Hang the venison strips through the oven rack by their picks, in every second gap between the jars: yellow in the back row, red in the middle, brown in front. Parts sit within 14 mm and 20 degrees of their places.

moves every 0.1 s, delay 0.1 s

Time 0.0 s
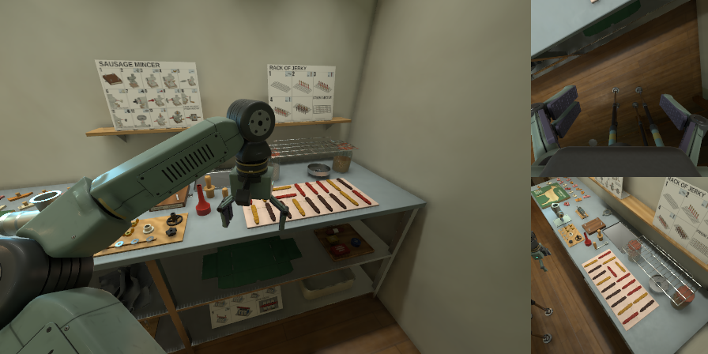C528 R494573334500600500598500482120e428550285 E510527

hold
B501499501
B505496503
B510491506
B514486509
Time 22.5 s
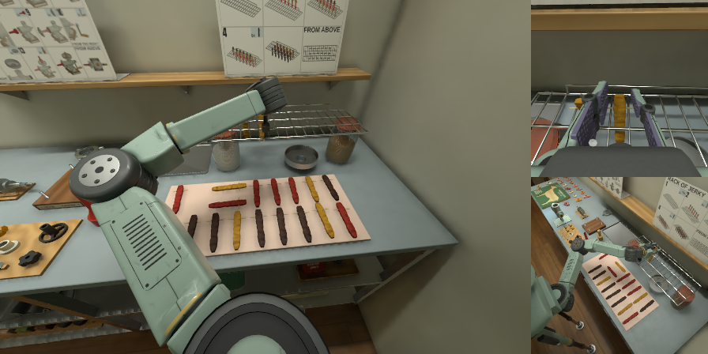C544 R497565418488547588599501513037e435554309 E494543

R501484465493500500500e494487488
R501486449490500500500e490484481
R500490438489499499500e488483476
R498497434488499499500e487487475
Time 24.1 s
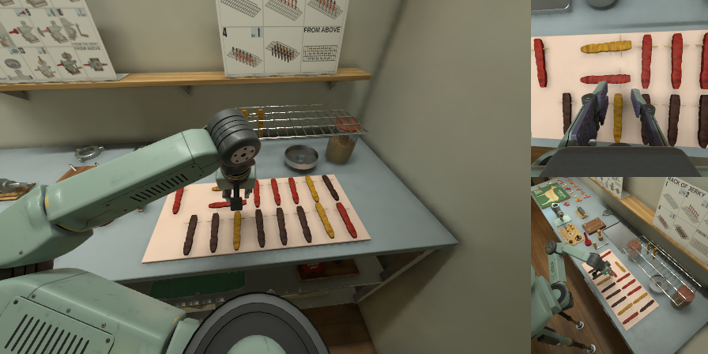C544 R481596335489594532599508509037e412558270 E494543

R497522496496500500500
R499509499498500500500
hold
hold
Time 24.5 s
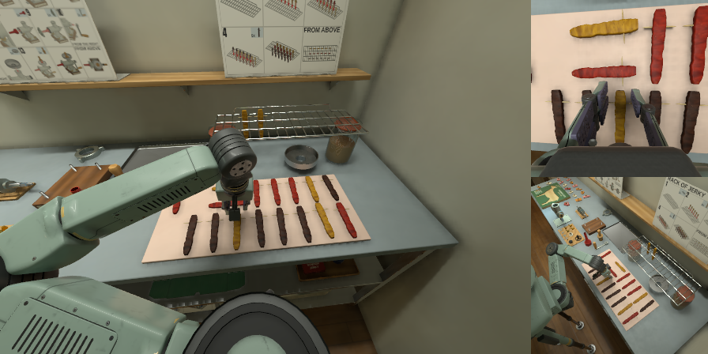C544 R479604334490596527599508509037e411563270 E494543

hold
hold
hold
hold
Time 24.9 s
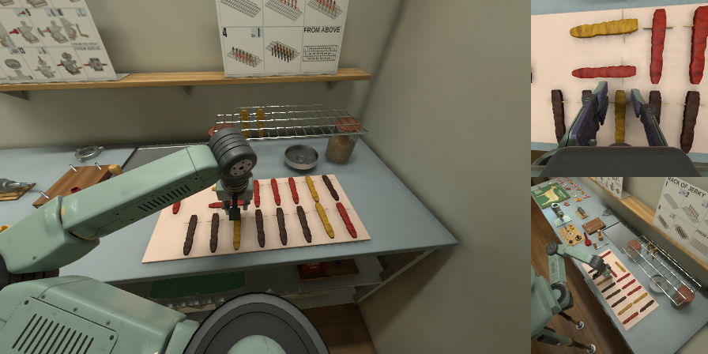C544 R479604334490596527599508509037e411563270 E494543

hold
R500507500
R500514501
R500514502
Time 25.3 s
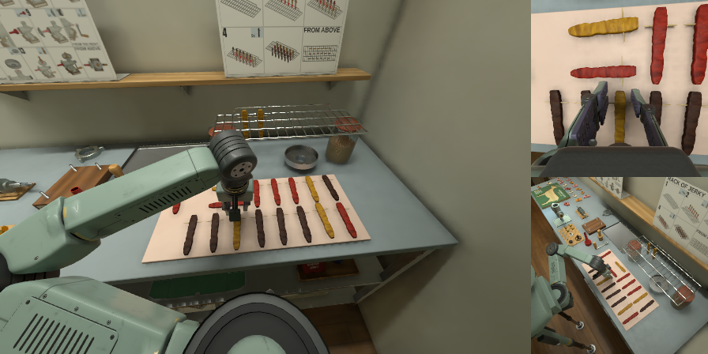C544 R479606334490596527599508509037e411563270 E494543

R500509502
hold
R500501500
hold
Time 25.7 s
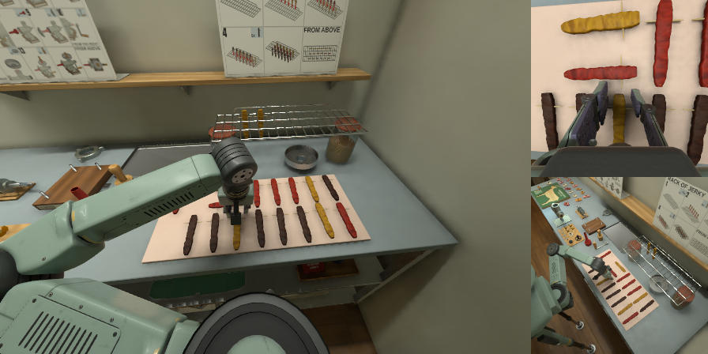C544 R479609335490596527599508509037e411565270 E494543

hold
R500500500500500500473
hold
hold
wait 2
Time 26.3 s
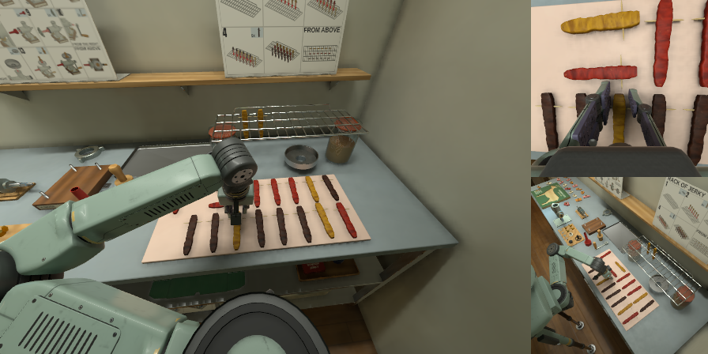C544 R479609335490596527599508509025e411565270 E494543

hold
hold
hold
R501492501501500500500
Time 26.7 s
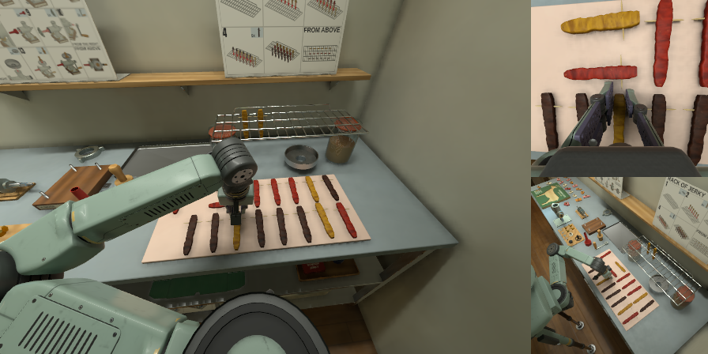C544 R479609335490596527599508509019e411565270 E494543

R503478502503500500500
R509462507505500500500
R516450513507500500500
R523446519508500499500
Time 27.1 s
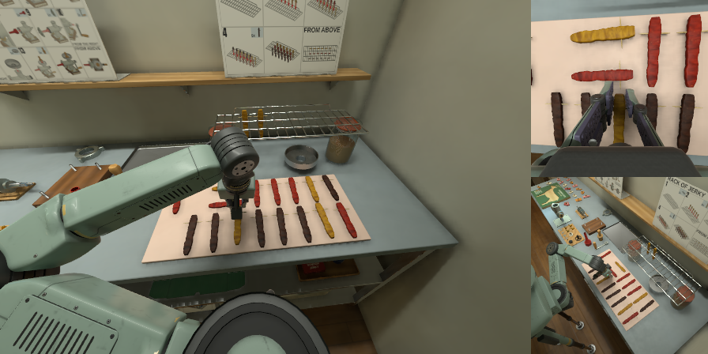C544 R481600336490595531599508509019e412561271 E494543

R528447524509500499500
R530449528510500499500
R532449531511499499500
R532451533511500499500
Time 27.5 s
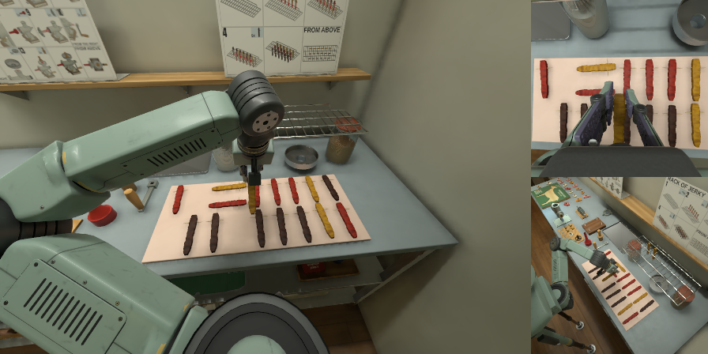C544 R493577346491590543599506510019e420546282 E494543

R531453536510500499500
R530455539510500498500e529480527
R528457543511500499500e530492535
R523463545510500500500e528495531
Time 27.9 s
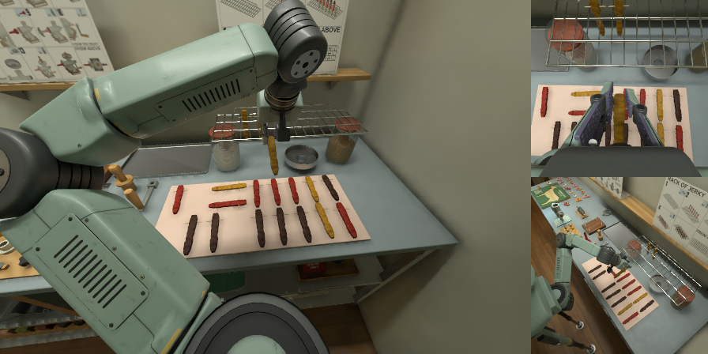C544 R506556361492583555599502512019e433534294 E494543

R519468549509500500500e528501533
R514476543507500500500e522505527
R508487534505500500500e515503517
R503493521504500500500
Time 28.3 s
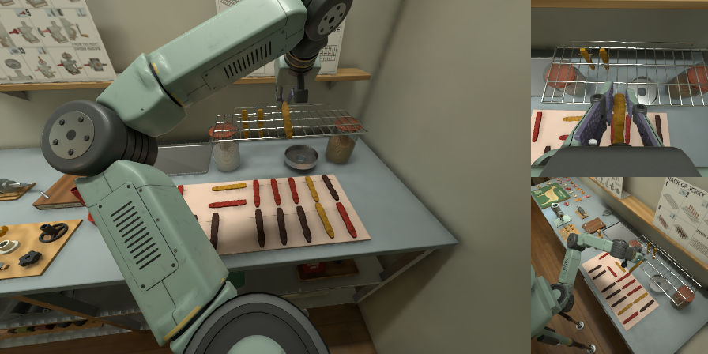C544 R515542381492577564599500512019e445533308 E494543

R500498509
hold
hold
R500500500
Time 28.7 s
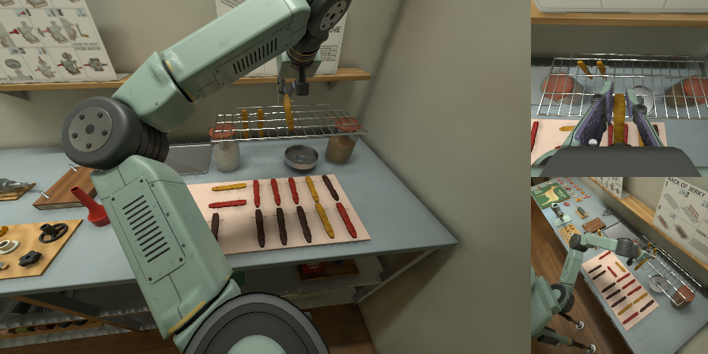C544 R516540386492574566599500512019e447533310 E494543

hold
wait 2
R499498510506500502500
R498496520512499504500e500508505
R497495526516498504500e500515510
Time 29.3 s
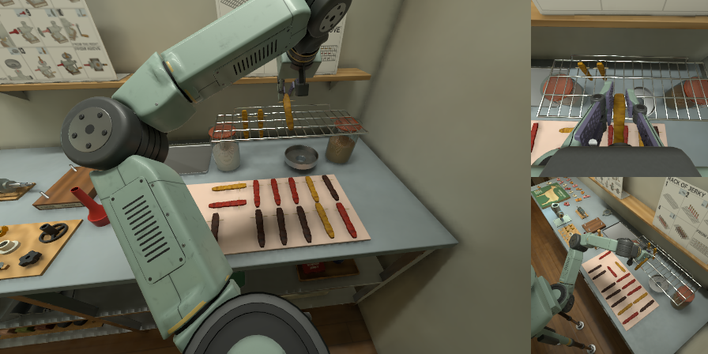C544 R516540388492572569599501512019e447533309 E494543

R497496529518498504500e499520512
R497496530519498505500e499521512
R497496530520498505500e498517508
R497498530520499504500e497512504
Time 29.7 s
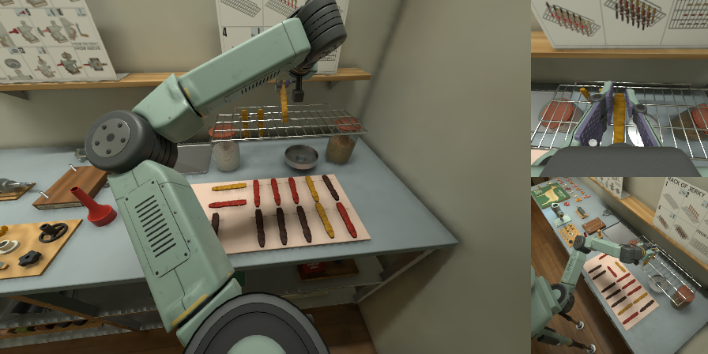C544 R515538400485552584599503515019e448541314 E494543

R497500530520499503500e496512503
R497502530520499503500e496514504
R497506529519500502500e497510503
R497514525517500502500e496513503
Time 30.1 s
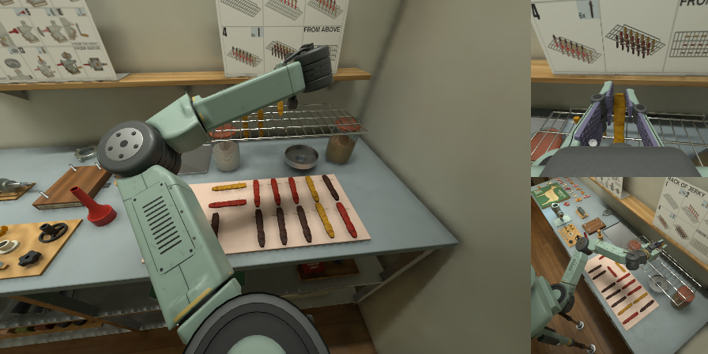C544 R513537414481524595598504519019e447546316 E494543

R497524519512500502500e497518505
R499534512500501500500
R500537503489501498500
R500535498483500498500
